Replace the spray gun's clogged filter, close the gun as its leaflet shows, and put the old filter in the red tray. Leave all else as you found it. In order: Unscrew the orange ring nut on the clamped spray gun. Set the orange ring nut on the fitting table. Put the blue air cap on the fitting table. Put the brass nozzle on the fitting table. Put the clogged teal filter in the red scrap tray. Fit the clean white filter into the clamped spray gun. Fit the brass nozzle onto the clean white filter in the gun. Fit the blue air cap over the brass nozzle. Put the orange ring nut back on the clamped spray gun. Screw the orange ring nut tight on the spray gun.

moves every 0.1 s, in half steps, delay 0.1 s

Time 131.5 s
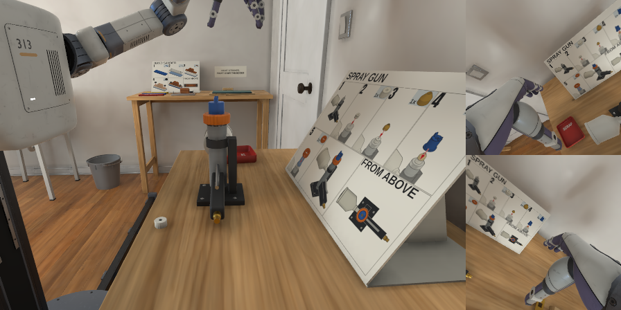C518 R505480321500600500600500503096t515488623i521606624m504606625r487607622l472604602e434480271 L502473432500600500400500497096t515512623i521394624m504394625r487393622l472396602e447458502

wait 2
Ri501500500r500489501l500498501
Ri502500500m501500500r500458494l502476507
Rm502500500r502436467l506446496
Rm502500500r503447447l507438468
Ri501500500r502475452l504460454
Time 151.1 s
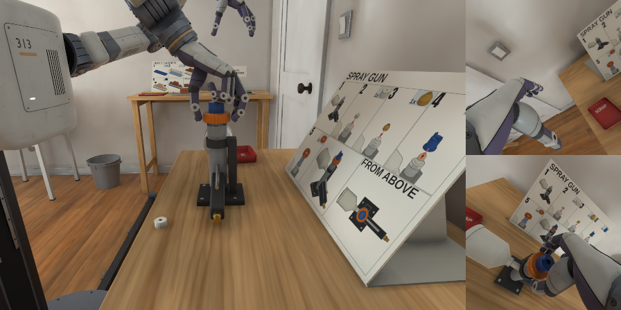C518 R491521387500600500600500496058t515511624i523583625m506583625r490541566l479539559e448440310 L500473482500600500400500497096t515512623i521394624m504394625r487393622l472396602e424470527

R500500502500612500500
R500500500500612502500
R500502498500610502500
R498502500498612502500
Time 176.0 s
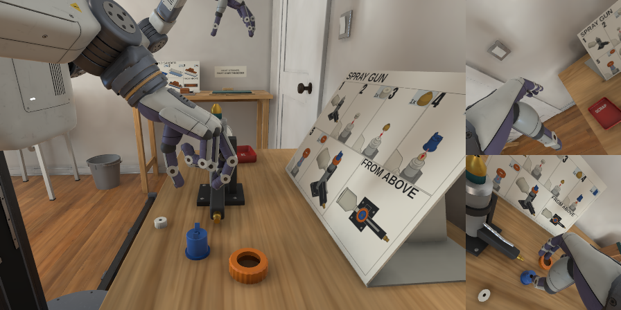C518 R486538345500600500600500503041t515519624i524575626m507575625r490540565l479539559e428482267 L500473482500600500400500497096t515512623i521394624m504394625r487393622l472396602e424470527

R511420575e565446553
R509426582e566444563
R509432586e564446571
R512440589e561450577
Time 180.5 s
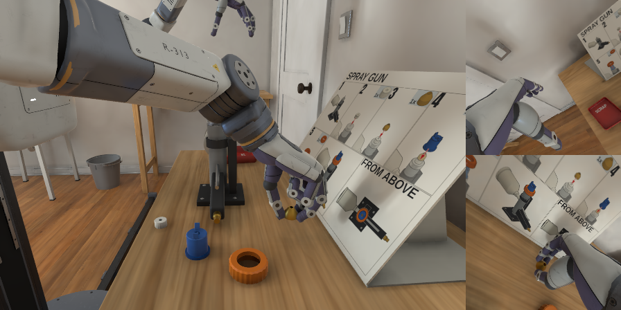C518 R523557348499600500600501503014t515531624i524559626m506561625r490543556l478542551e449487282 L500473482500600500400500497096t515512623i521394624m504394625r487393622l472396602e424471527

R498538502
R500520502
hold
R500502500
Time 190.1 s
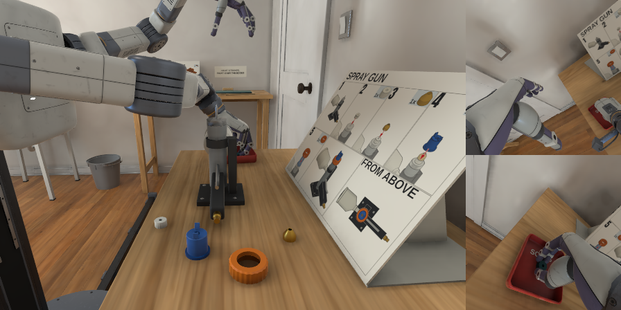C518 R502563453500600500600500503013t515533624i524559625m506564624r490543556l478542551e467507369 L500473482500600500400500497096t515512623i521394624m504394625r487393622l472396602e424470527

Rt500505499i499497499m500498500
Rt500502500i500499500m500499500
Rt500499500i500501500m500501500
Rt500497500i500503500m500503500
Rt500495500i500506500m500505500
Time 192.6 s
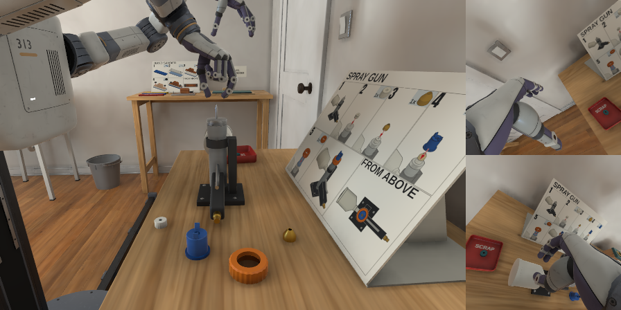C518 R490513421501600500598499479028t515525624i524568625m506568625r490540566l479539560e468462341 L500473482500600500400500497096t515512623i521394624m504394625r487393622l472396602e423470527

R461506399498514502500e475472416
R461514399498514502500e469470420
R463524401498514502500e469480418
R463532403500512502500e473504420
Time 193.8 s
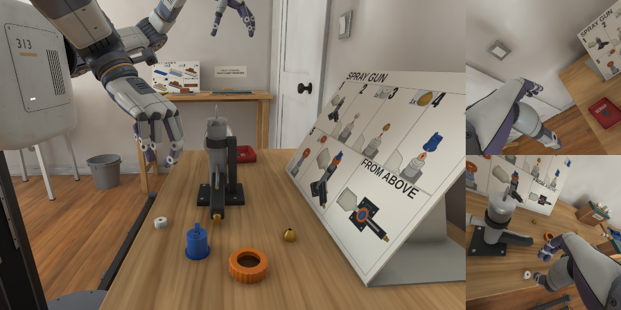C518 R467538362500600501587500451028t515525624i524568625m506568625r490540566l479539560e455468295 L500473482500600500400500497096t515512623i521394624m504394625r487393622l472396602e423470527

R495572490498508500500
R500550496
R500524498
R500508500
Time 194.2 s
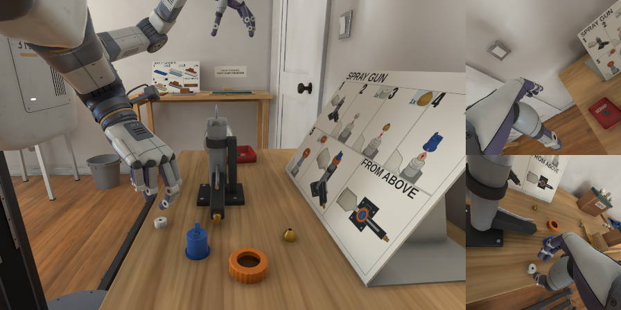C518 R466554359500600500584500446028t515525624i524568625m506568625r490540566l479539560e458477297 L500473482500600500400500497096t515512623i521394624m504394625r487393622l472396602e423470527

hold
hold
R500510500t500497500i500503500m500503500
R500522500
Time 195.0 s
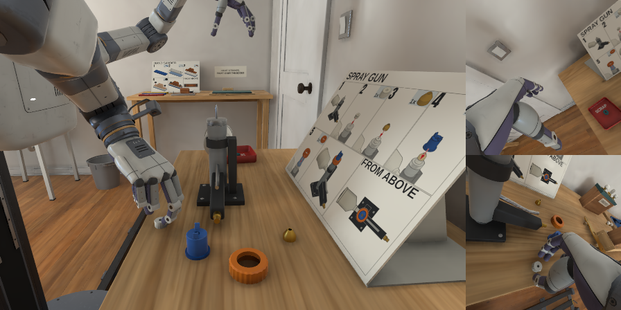C518 R466561358500600500584500446034t515522624i524571625m506571625r490540566l479539560e460482298 L500473482500600500400500497096t515512623i521394624m504394625r487393622l472396602e423470527

hold
hold
hold
Rt500511500i500489500m500489500
Rt500504500i500498500m500498500
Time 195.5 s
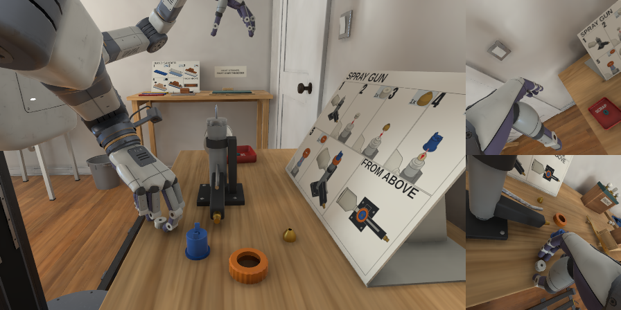C518 R466564358500600500584500446034t515522624i524571625m506571625r490540566l479539560e460484298 L500473482500600500400500497096t515512623i521394624m504394625r487393622l472396602e423470527

Rt501509499i499496499m500496499r500500498l500500498
R500502500t501513496i499494498m499494497r500500497
Rt501513497l501500497
Rt500500501i501498501m500497501r500500502l500500501
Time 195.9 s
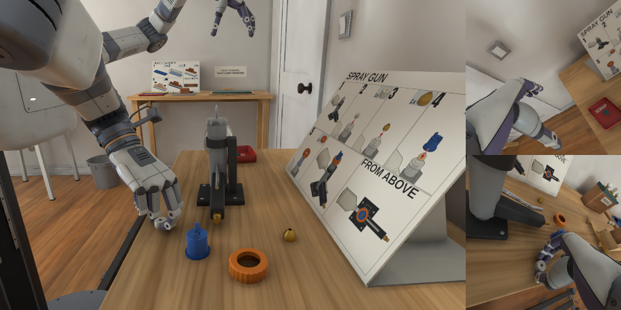C518 R466564358500600500584500446019t515532623i523565625m506565624r490540564l479539558e460484298 L500473482500600500400500497096t515512623i521394624m504394625r487393622l472396602e423470527

Rt500498501i500502501m500501501r500500502
Rt500503499i500500499m500499500r500501500l500501500
Rt501507498i499499499m500498499r500500497l501500497
Rt500503499i500500499m500499499l501500497
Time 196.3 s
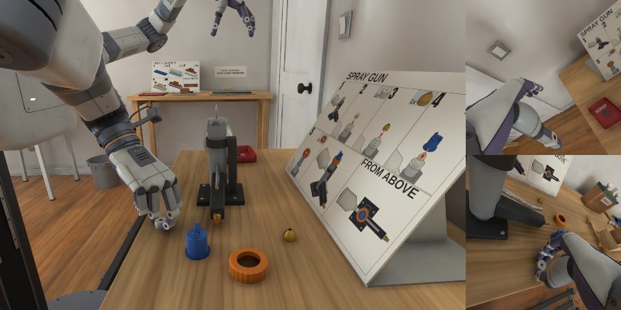C518 R466564358500600500584500446017t515532624i523564625m506564625r490540565l479539559e460484298 L500473482500600500400500497096t515512623i521394624m504394625r487393622l472396602e423470527

R500498500t500503499i500498500m500498499r500500497l500500498e500494502
R500492500t500504499i500497500m500497499r500500497l500500498e500488500
R500484500t500505499i500496500m500496499l500500498e498484498
R500472500r500500497l500501498
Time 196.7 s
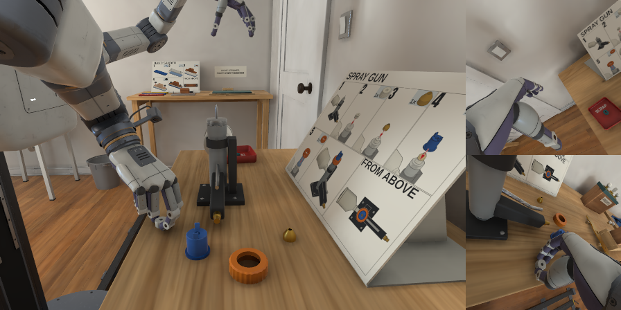C518 R466563358500600500584500446015t516533623i524564625m506564625r491540561l479539555e460483298 L500473482500600500400500497096t515512623i521394624m504394625r487393622l472396602e423470527

R500456502500498500500l500501498
R502440504500492500500t500506498i499497499m500496499r499501497l500501498
R509426509500486500500t500507498l500501498
R516414517500480502500e472440482
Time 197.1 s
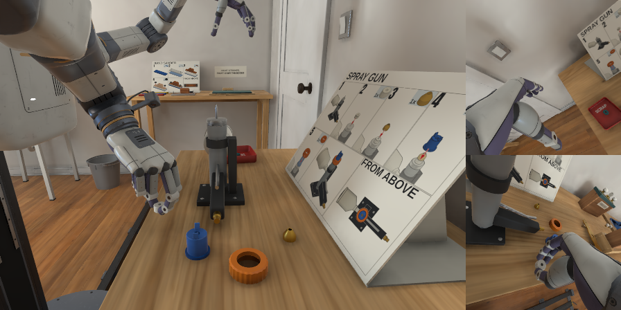C518 R466554359500600500585500448015t516533623i524563625m506563625r490540558l479540553e458477296 L500473482500600500400500497096t515512623i521394624m504394625r487393622l472396602e423470527

R524410526500474502500e471434488
R531412535500474500500t500508498r500501499l500501499
R536414541500474500500m500496498
R540418543500474500500m500495498r500502499
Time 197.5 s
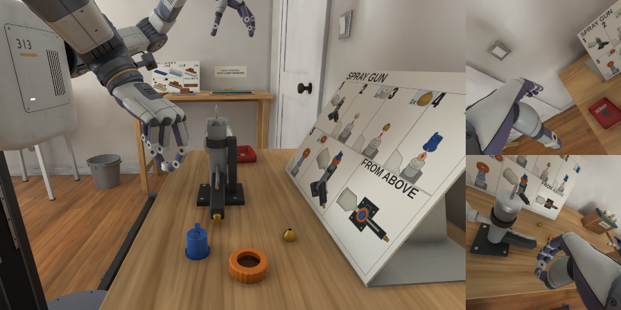C518 R471535364500600500593500463014t516534623i523563625m506563625r490541557l478541551e453465294 L500473482500600500400500497096t515512623i521394624m504394625r487393622l472396602e423470527

R542420545500472500500i499496499
R544424548502472500500
R547430550502474500500e500472520
R549434554500476500500
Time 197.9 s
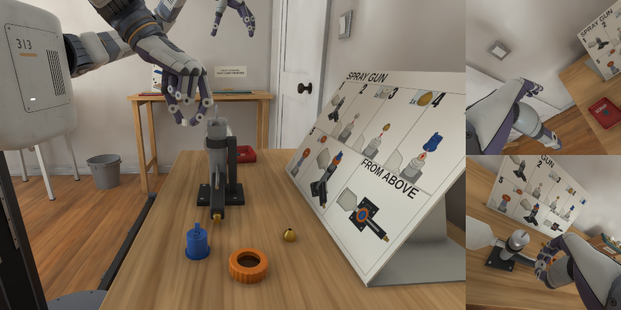C518 R480518374500600500598500482014t516534623i523563625m506563625r490543556l478542551e451458296 L500473482500600500400500497096t515512623i521394624m504394625r487393622l472396602e423470527

R545448550500478498500t500509497i500496499
R538470545502482498500
R529494530502486500500t500510497m500494498
R517514517500490500500i499495499
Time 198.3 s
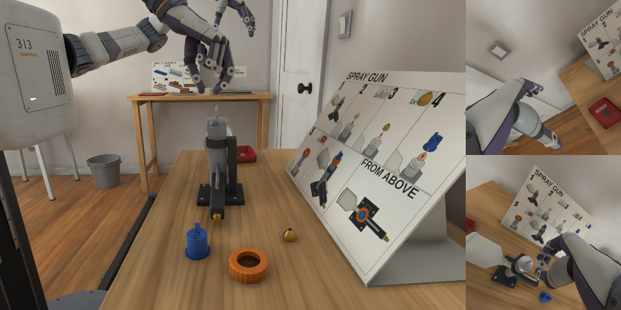C518 R488508384500600500600500497014t515534623i523562625m506563625r490543556l478542551e453454302 L500473482500600500400500497096t515512623i521394624m504394625r487393622l472396602e423470527

R506520505
R500514502
hold
hold
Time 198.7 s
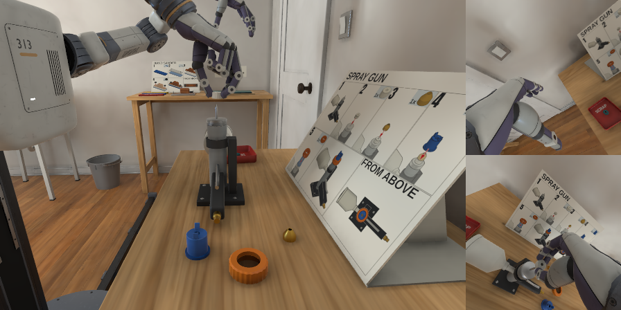C518 R491510387500600500600500503014t515534623i524562625m506563625r490543556l478542551e455456303 L500473482500600500400500497096t515512623i521394624m504394625r487393622l472396602e423470527

hold
R498508500
R496518500
R496522500
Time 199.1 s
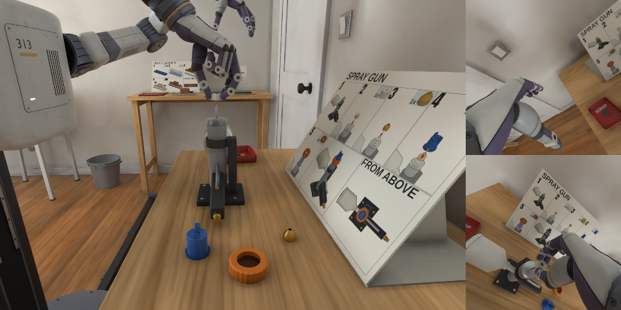C518 R491511387500600500600500503014t515534623i524562625m506563625r490543556l478542551e455456303 L500473482500600500400500497096t515512623i521394624m504394625r487393622l472396602e423470527

R500520500
R500524500
R500526500e504506500
R500526500e504506500
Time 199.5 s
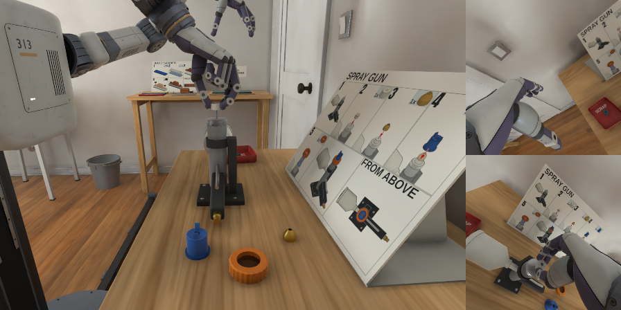C518 R491516387500600500600500503014t515534623i524562625m506563625r490543556l478542551e457459303 L500473482500600500400500497096t515512623i521394624m504394625r487393622l472396602e423470527

R500522500e504508500
R500516500e502506500
hold
hold
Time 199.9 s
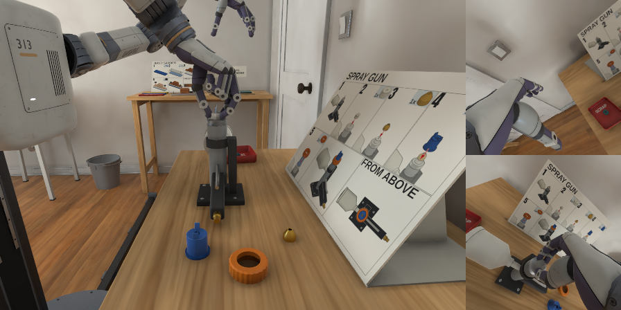C518 R491520387500600500600500503014t515534623i523562625m506563625r490543556l478542551e457460304 L500473482500600500400500497096t515512623i521394624m504394625r487393622l472396602e423470527

hold
Rt500508498i499497499m500495498
Rt500503500i500499500m500498500
Rt500499500i500501500m500501500
Rt500497500i500503500m500503500
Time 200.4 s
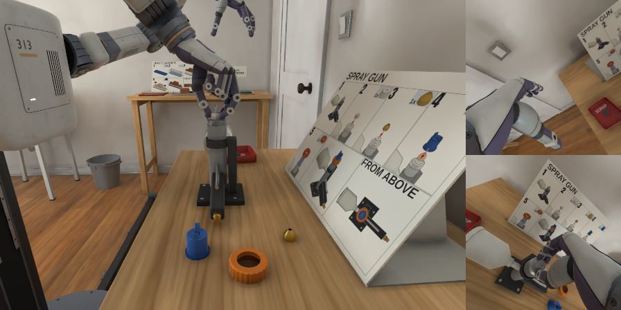C518 R491520387500600500600500503014t515533624i523562625m506563625r490543556l478542551e457460304 L500473482500600500400500497096t515512623i521394624m504394625r487393622l472396602e423470527

Rt500495500i500506500m500505500
Rt500492500i500508500m500507500r500498504l500498504
Ri500508500m500505500r500499503l500499503
Ri500506500r500498507l501498506
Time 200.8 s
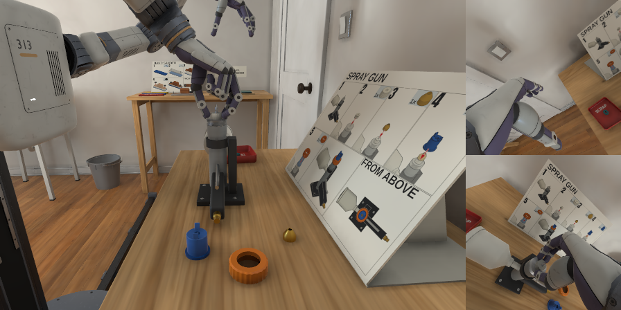C518 R491520387500600500600500503024t515528624i523567625m506568625r490542557l478542551e457460304 L500473482500600500400500497096t515512623i521394624m504394625r487393622l472396602e423470527

R500498500i500502500
R500484500i500499500r500500504l500500503
R500468500i500498500r500500502l500500502
R500460500i500498500r500500502l500500502
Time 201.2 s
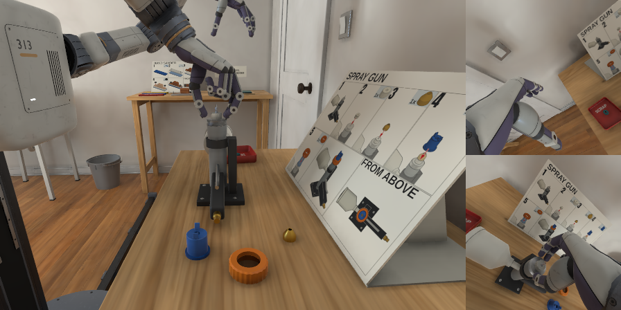C518 R491519387500600500600500503032t515524624i523572625m506570625r490541563l478540557e457459304 L500473482500600500400500497096t515512623i521394624m504394625r487393622l472396602e423470527

R500462500
R500476500r500500502
hold
Rl501499501
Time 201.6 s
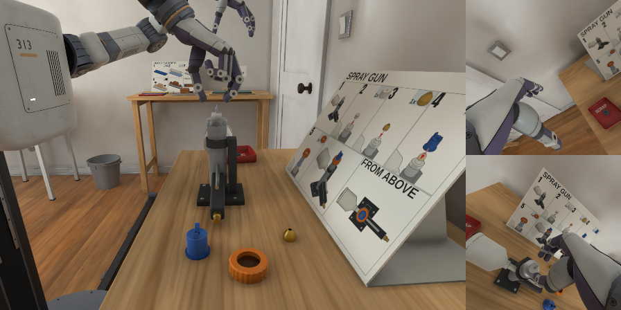C518 R490512387500600500600500503031t515524624i523570625m506570625r490541565l478540559e455457303 L500473482500600500400500497096t515512623i521394624m504394625r487393622l472396602e423470527

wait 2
Rt500496501i500505501m500496498
Rt500485502i498517502m499484487
Rt500473501i497528501m499475469
Rt500469499i493526499m500478460
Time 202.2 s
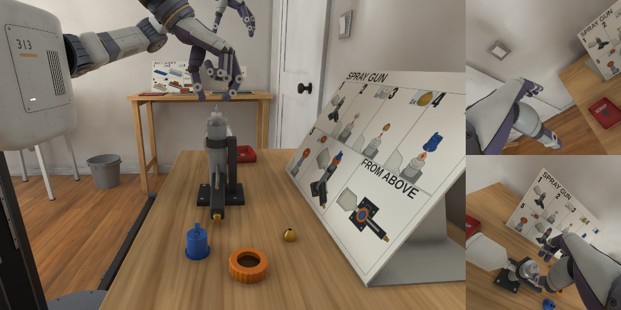C518 R491512387500600500600500503036t515520625i523576626m506565622r490541566l479539560e455457303 L500473482500600500400500497096t515512623i521394624m504394625r487393622l472396602e423470527

Rt500477497i494520496m501489468
Ri495509497m501498480
Rm501500491
Rm500500495
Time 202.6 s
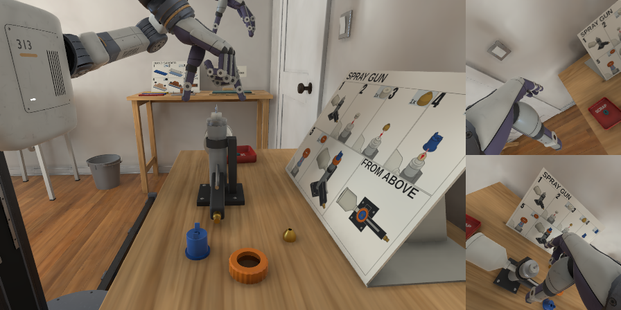C518 R491512387500600500600500503069t515489623i516603625m506543580r490541566l479539560e455457303 L500473482500600500400500497096t515512623i521394624m504394625r487393622l472396602e423470527

hold
hold
R504490496t500504501i500498501m500500499
R509480489t500516501i499489501
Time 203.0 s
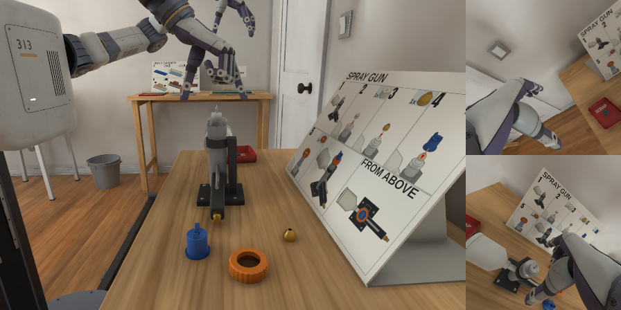C518 R491512387500600500600500503072t515488623i515605624m506543575r490541566l479539560e455457303 L500473482500600500400500497096t515512623i521394624m504394625r487393622l472396602e423470527

R522488472t500516499
R532506457t500513496i500487498 L500500500
R545526442t500510491i500488490e484526455
R552540433t501511485i501485483e482532451
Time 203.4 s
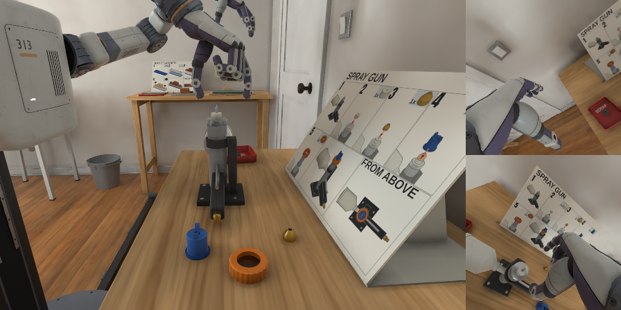C518 R496511380500600500600500503047t515505622i515591624m506543574r490541566l479539560e453458299 L500473482500600500400500497096t515512623i521394624m504394625r487393622l472396602e423470527

R552552431t501511486i501489485e482538453
R551558435t501511491i501490492
R549562438t500501498i500501501
R547566440t500505498i500496498m500500498r500500498l500501498
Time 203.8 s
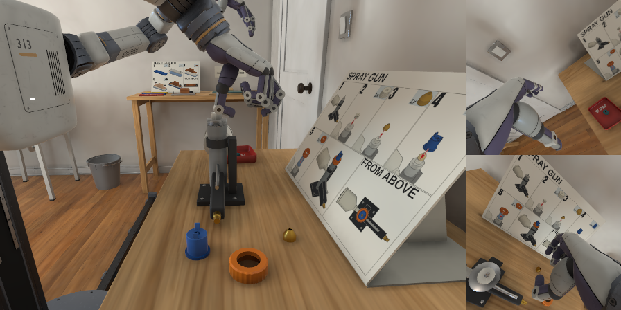C518 R507522366500600500600500503026t516519607i516575608m506543574r490541566l479539560e450466289 L500473482500600500400500497096t515512623i521394624m504394625r487393622l472396602e423470527

R545570442t501503499i501496499m501500500r500499500l500501500
R543572444i501499498e490536479
R540576448t500499500i500499500m500500501r500500501l500500501e492534483
R534580455t499501500i500497499m500500499r500501499l500500499e497536488
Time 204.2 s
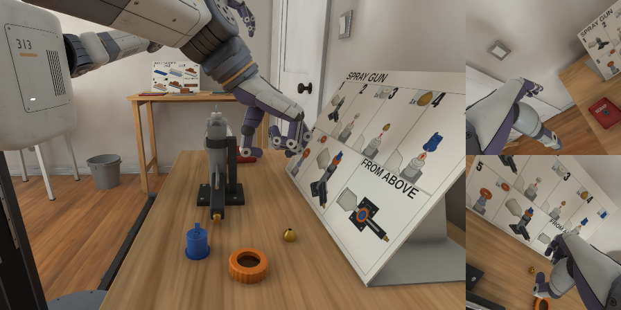C518 R517537354500600500600500503022t517522606i517573608m507543574r490540566l479540560e448475284 L500473482500600500400500497096t515512623i521394624m504394625r487393622l472396602e423470527

R525582468t499498500i500499500m499500500r500501500l500499500e501538494
R518580476t500502499i500497499m500500499r500500499l500500499e504536498
R511564487t501501500i500499500m500500501r500500501l500500501e504528500
R504544496t501504499i501496499m500500499r500500499l500500499e504518502
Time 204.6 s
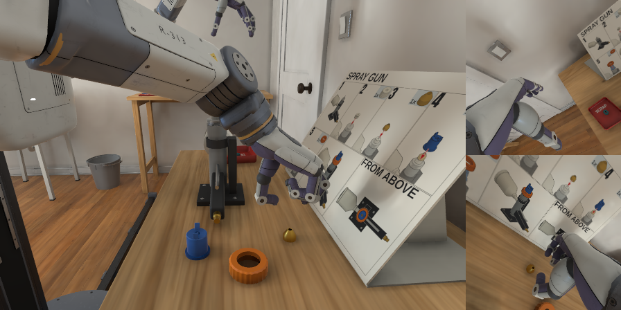C518 R522554347500600500600500503021t516522606i517571607m506543573r490540566l478539559e448483283 L500473482500600500400500497096t515512623i521394624m504394625r487393622l472396602e423470527

R500522500t500500501i500501501m500500501r500500501l501500501
Rt500500501
Rt500499501
hold
